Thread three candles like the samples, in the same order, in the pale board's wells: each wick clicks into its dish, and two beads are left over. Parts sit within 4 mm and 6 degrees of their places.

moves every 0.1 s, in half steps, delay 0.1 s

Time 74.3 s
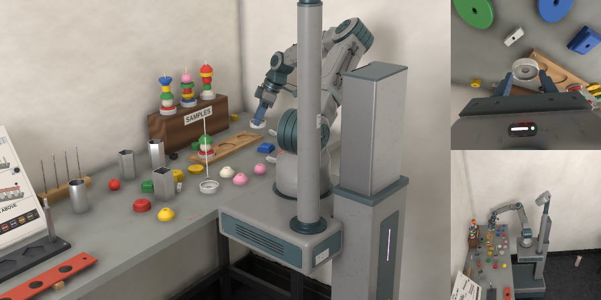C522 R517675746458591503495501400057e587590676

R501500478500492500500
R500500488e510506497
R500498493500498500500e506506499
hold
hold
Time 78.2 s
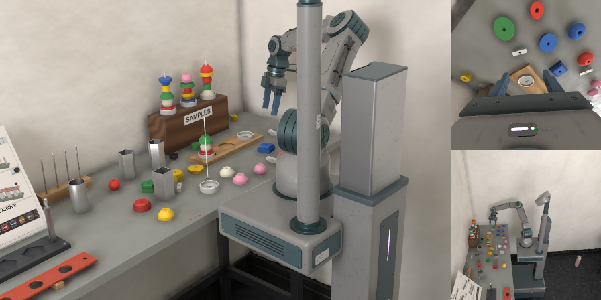C522 R531665745483598494533500406057e582584675

R581466524512472477500
R577468525513472479500
R577468525513472479500
R575468526512474481500
R560474520512478484500
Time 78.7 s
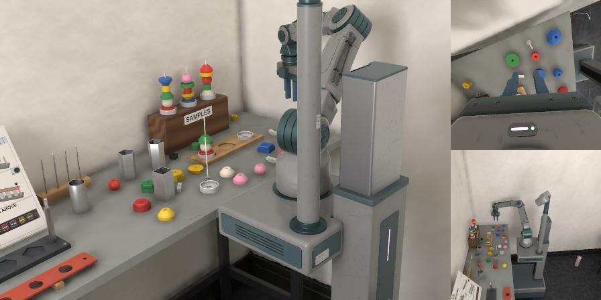C522 R552657751503600503556500417032e583579671

R546480515509484488500
R529486511507488492500
R518490508504492495500
R511496503
R507498500502498499500
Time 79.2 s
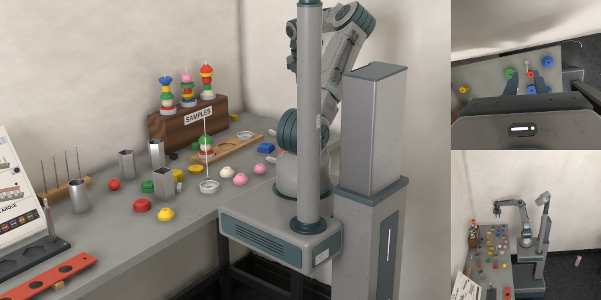C522 R563652754512599511567500426032e585577667

hold
hold
hold
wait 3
R498500501
hold
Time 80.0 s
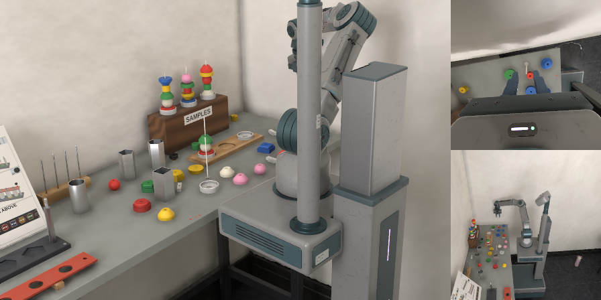C522 R564651755513599512568500427032e585577667

hold
hold
R500524500
R499548498
R499568498
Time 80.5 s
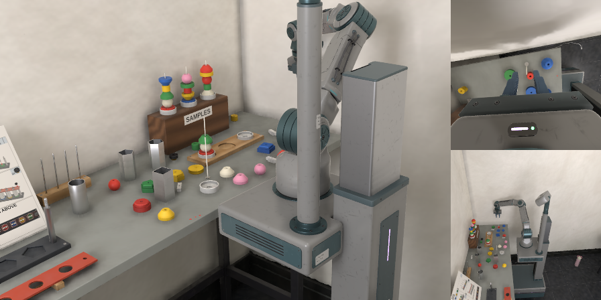C522 R564655755513599512568500427032e585577667

R500568500
R500562500
R500548500
R499528498
R499512498
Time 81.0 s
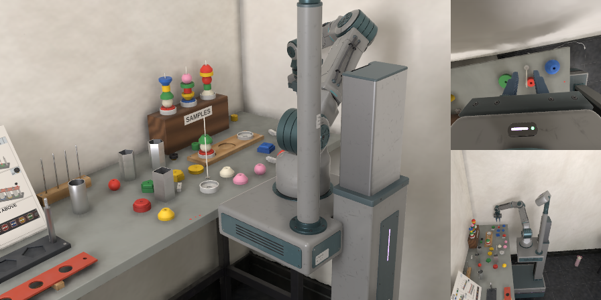C522 R564670755513599511568500426032e587583671

hold
R500500500
R500500500500500500468
hold
hold
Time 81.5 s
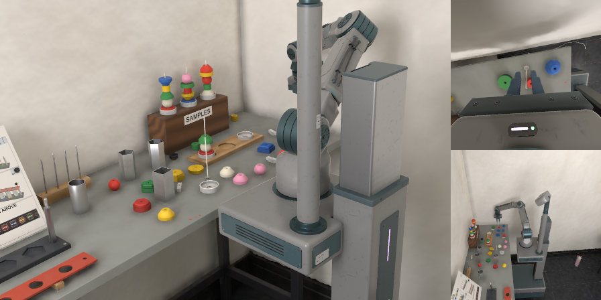C522 R564671755513599512568500426005e588584671

hold
R498496501
R493480500
R481464495
R451458487
R422462481
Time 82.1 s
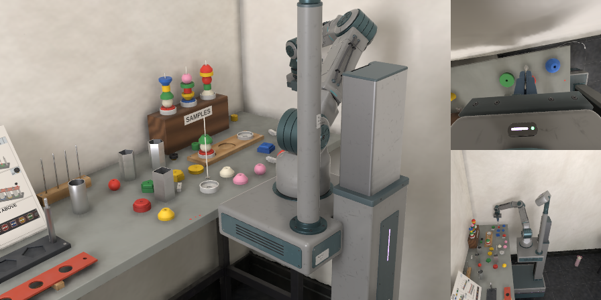C522 R562667754513599512568500426001e587582671

R403472476
R395482471
R393492472
R393498475
R394500474
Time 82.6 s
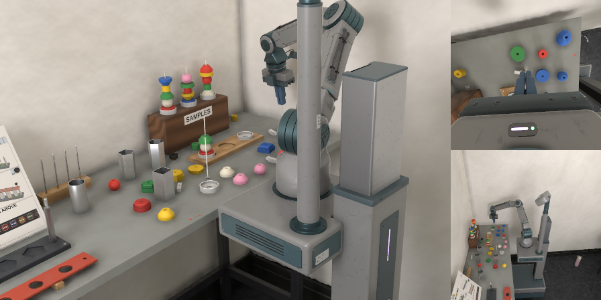C522 R538661748513599512568500427001e576576672

R399500473
R415500478
R437500483500500500500
R459500489
R474500492
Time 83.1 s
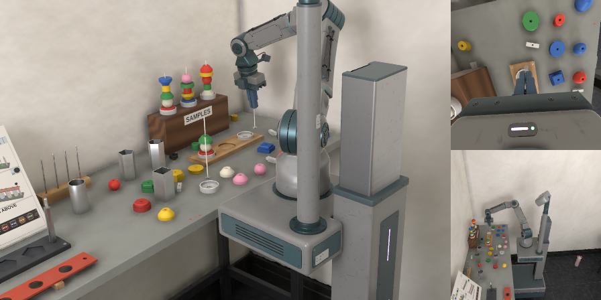C522 R516661743513599512568500426001e564575676

R486500496
R492500498
R495500499
hold
hold
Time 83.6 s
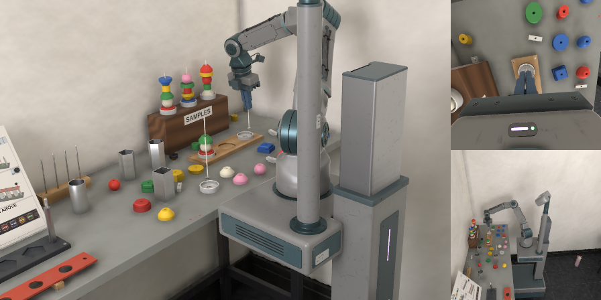C522 R510661741513599512568500426001e562575676

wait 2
R495504496
R491508492
R486510487
R486512487
R488514491
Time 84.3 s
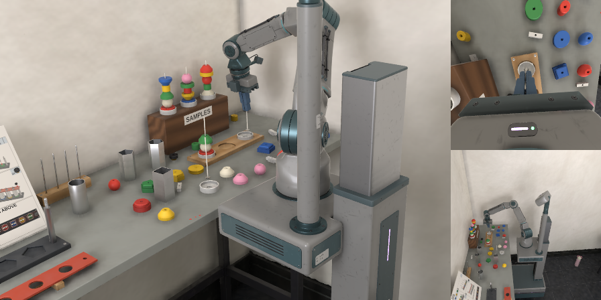C522 R508662740513599512568500426001e561575677

R492516493
R495516496
R498512497
R499510498
R500510500
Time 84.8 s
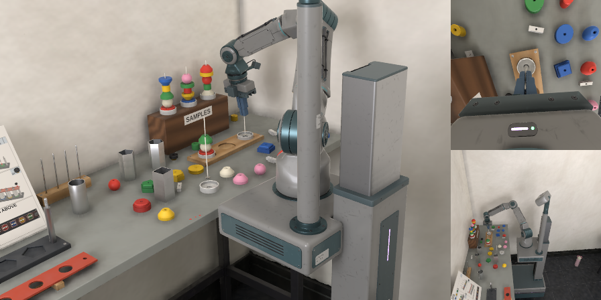C522 R506666738513599512568500426001e560576678

R498510501
R498508501
R500508500
R500514500500500500500
R500520500
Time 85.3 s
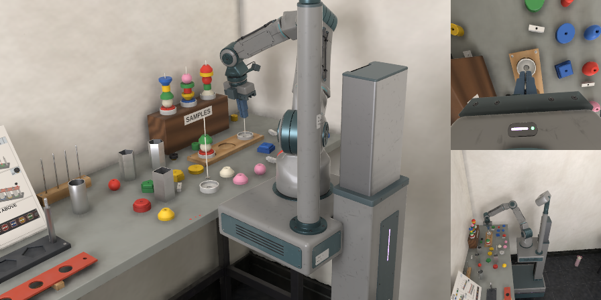C522 R506667738513598512568500426001e560576678

R500524500
hold
hold
R498512501
R498502501
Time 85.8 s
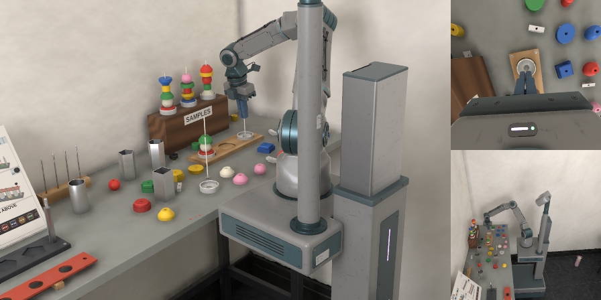C522 R506668738513598512568500426001e559576679

R498496501
R499494498
R499494498
hold
hold
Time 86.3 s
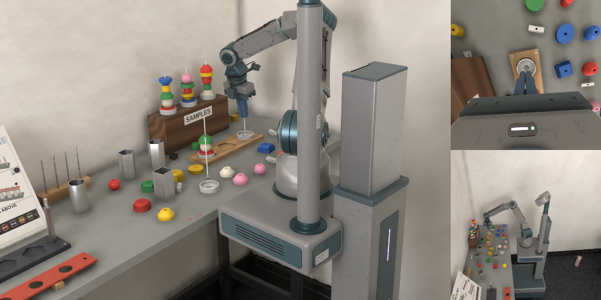C522 R506667738513598512568500426001e559576678

hold
R500498500
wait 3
R500502500
R500504500500500500531
R500504500
hold
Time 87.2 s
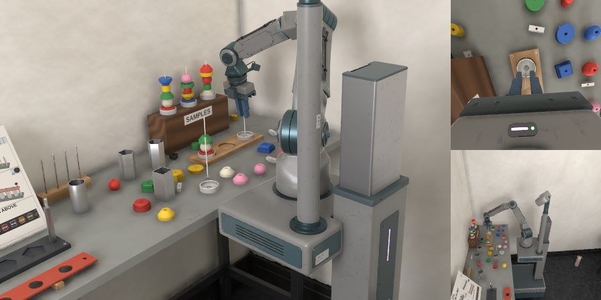C522 R506667738513598512568500426030e559576678

hold
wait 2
R499482498
R496462498
R495456491499498503500
R492468479498496504500
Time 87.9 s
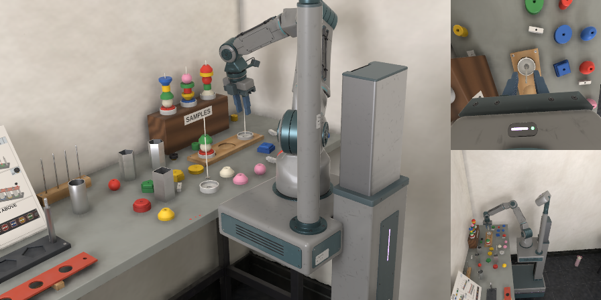C522 R506664738513598512568500426032e560575677

R487488454492488507500
R482506429486480513500
R478520411481476516500
R475524401480474517500
R472526396479472515500
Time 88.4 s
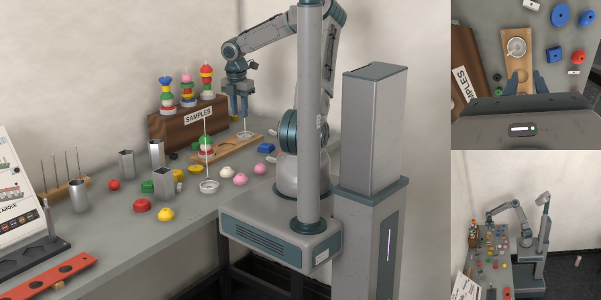C522 R502662722502600503578500437032e565572673

R475526397478472513530
R476528396478472513500e529526511
R476528396478472513500
R476526396477470511500
R476526396476470510500
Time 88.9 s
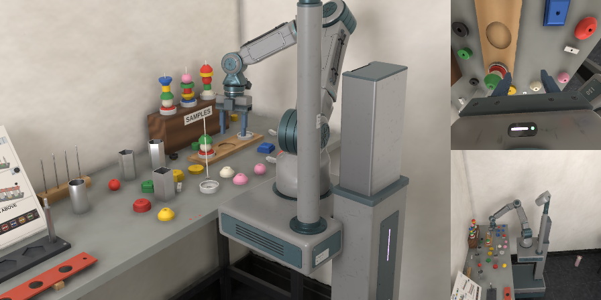C522 R496669698493599486590500457062e573576673

R477526397475472508500
R480524403476474507500e498542532
R485518419480478505500
R488514440483484503500
R492510458489488502500
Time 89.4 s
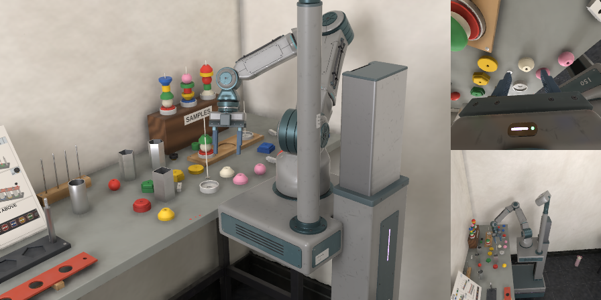C522 R490675671493593463598500481062e573585680

R494506474494492501500
R498502485496496500500
R499502491
hold
hold
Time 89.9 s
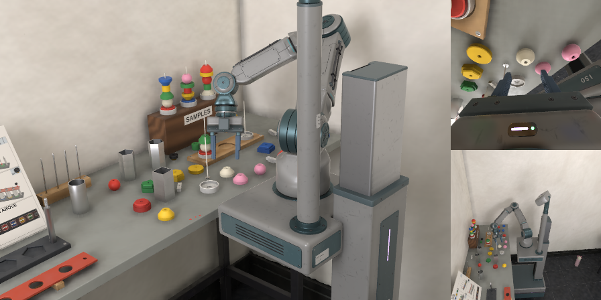C522 R489677666494591458599500486062e571587682

hold
R502526499
R502550496
R501558497
R500548500e492530518
R500530500e498524513
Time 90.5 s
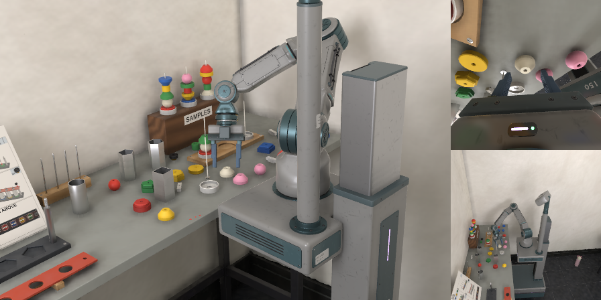C522 R489684666494591458599500486062e569591685

R500514500e499510505
Re498500501
hold
hold
R500500500500500500460
R500500500500500500460
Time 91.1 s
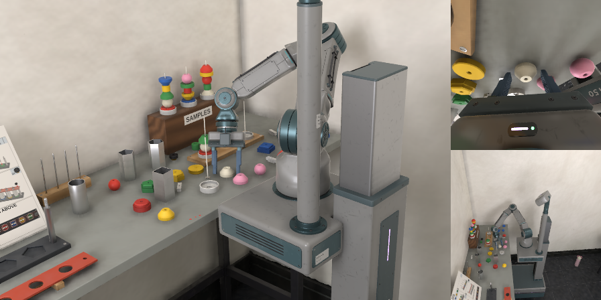C522 R489689666494591458599500486062e569594687

R500500500500500500460
R500500500500500500490
R501490502500500500490
R502472508500502500490
R508452525500506500500
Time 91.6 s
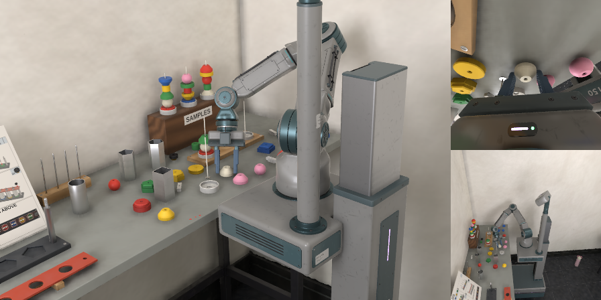C522 R489688666494591458599500486044e569594687

R514438552500512500500
R519434572498518501500
R524440585498522501500
R526448592500524500500e530492480
R526452596500524500500e522498487
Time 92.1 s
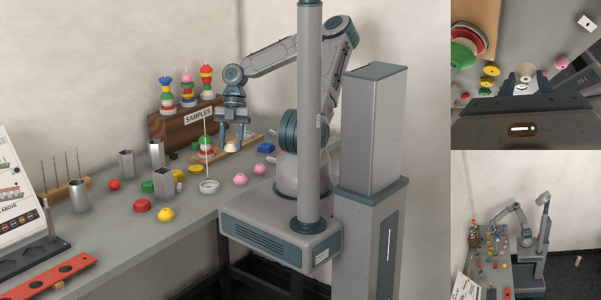C522 R493674680489590459597500474044e577588680

R525456599499524498500e516500491
R528458599499526498500e509500495
R528458599502526499500e503500498
R527458598502526499500
R527458598502524499500
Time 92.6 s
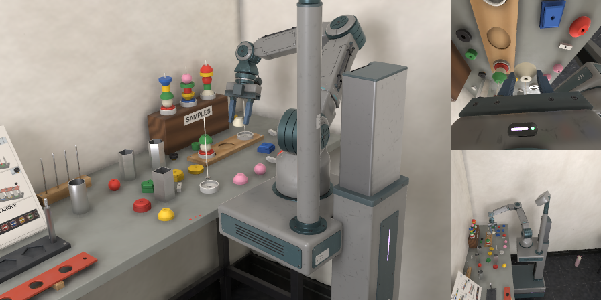C522 R500662705480590462588500453044e581588678

R526458601500524500500
R528458599500524500500
R527460598500526500500
R523464586502522499500
R519470568502518499500
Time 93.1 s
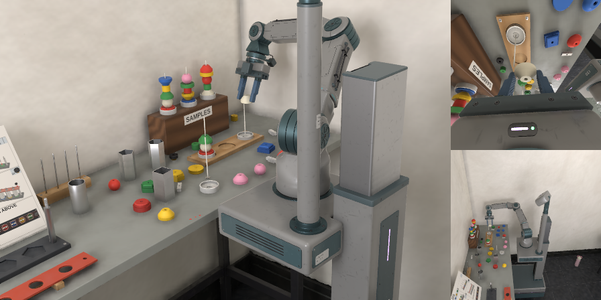C522 R508650731472590467576500434044e577589681

R514480548502512499500
R508488530500508500500
R504492519500504500500
R503494512
R501496506502502499500
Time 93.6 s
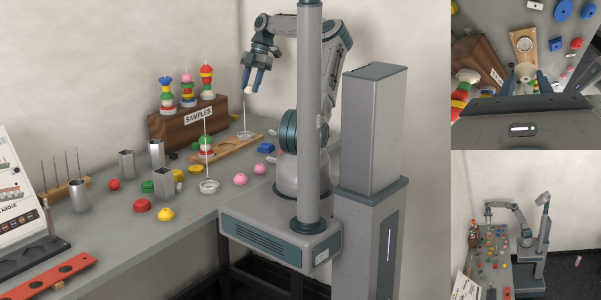C522 R511645743469590471568500427044e573591684

hold
hold
hold
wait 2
R489504490
R479506480
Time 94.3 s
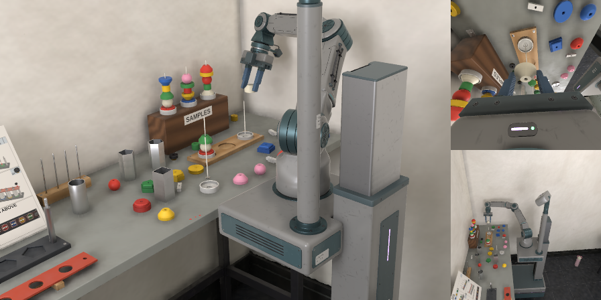C522 R511645743469591472568500426044e573591684

R472508472
R474508471
R480510477
R485512483
R491516492498500501500
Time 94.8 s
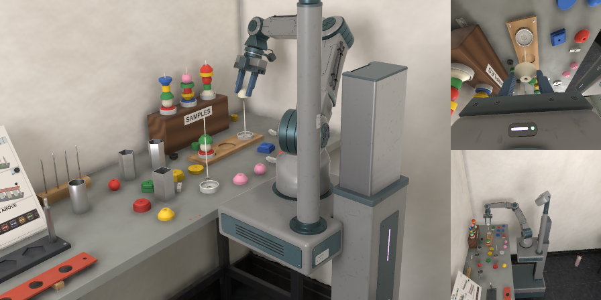C522 R505647737469591472568500426044e573589682

R496520498
R500522500
R502524499
R502534499
R500552500
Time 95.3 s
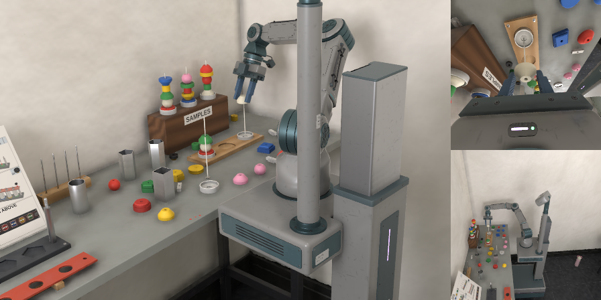C522 R504652736469590471568500426044e574591683

R500572500
R499584498e510542517
R499588498
R499586498
R499568498
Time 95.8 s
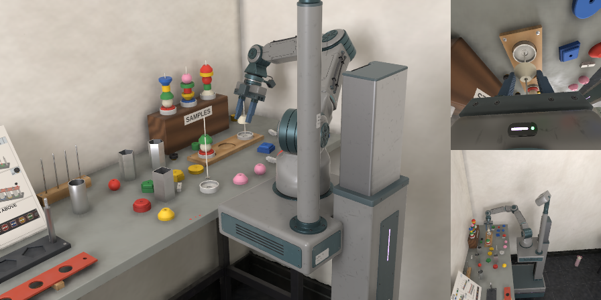C522 R504673736469590471568500426044e576599687

R500546500
R500524500
R499512498500500500514
hold
hold
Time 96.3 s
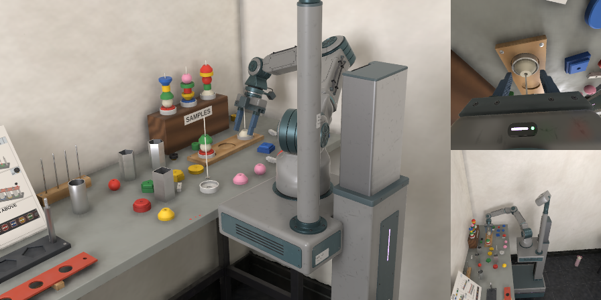C522 R504682736469590471567500426058e576605689

R500500500
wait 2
R504480502
R506458506
R502432503500502500500
R490420499500506500500
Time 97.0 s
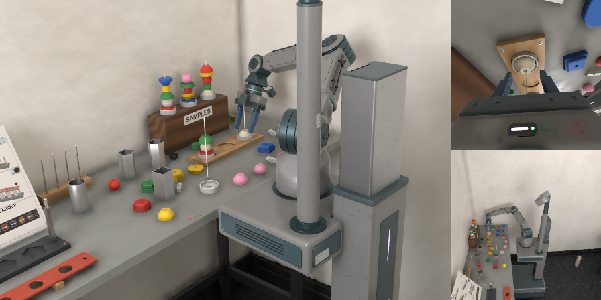C522 R505678737469590471568500426058e576603688

R465428488499516503500
R440446477498526504500
R427466471496534505500
R422480469497536506500
R419492468497536506500
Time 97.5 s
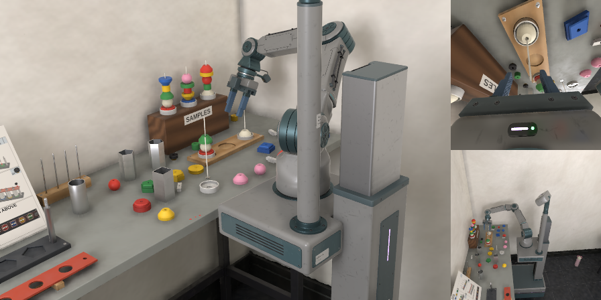C522 R494662733462589476554500416058e574592684

R419498468497536506485
R418506467498538508500
R421514467498538508500e476478495
R423528471498536508500
R428542472500532507500
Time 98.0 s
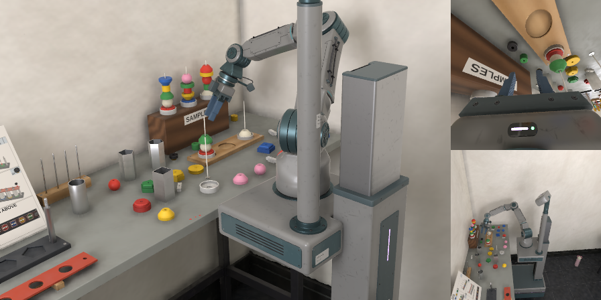C522 R475662726452586487527500404043e568585682

R449550481500524504500
R472548488499514503500
R488540495501506502500
R496528498
R499516498
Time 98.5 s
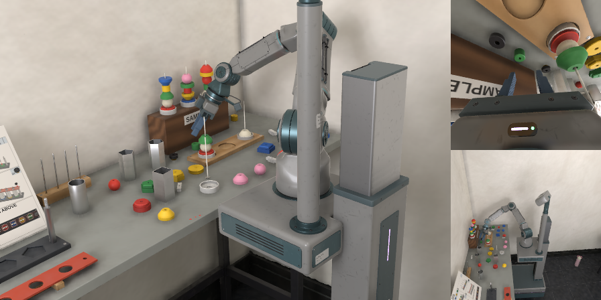C522 R462674721446584497505500400043e560584684

R500510500
hold
hold
hold
R500508512
